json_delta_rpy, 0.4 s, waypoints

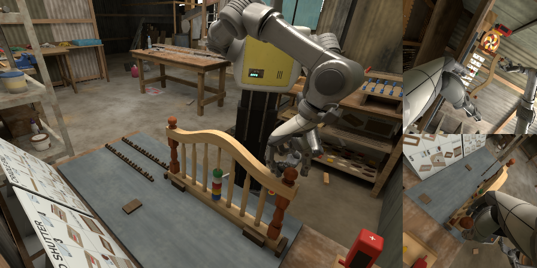R 706 48 1055, 11 32 -94, -32 -88 -34, 40, tips 14 22 134, 26 79 135, 6 78 135, -11 44 66. L 260 139 834, 32 -56 77, -84 22 50, 104, tips 9 10 133, 25 -112 135, 6 -113 135, -11 -113 131. Base. Camera 1168 -89 1395, -85 -17 -49, -20 98 2

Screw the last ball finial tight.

{"right": {"position": {"x": 1.7, "y": -0.2, "z": 0.1}, "rotation": {"roll": 0.1, "pitch": -0.3, "yaw": 22.4}, "grip": 0.38, "thumb": {"thumb_x": 0.3, "thumb_y": 1.0, "thumb_z": 0.0}, "index": {"index_x": -0.1, "index_y": -0.8, "index_z": 0.5}, "middle": {"middle_x": 0.0, "middle_y": 0.3, "middle_z": 0.2}, "ring": {"ring_x": 0.0, "ring_y": -1.0, "ring_z": 5.0}}, "left": {"position": {"x": -0.1, "y": -0.1, "z": 0.0}, "rotation": {"roll": 0.1, "pitch": 0.0, "yaw": 0.0}}, "base": {"forward": -0.4, "left": -0.1, "turn_left": 0.0}}
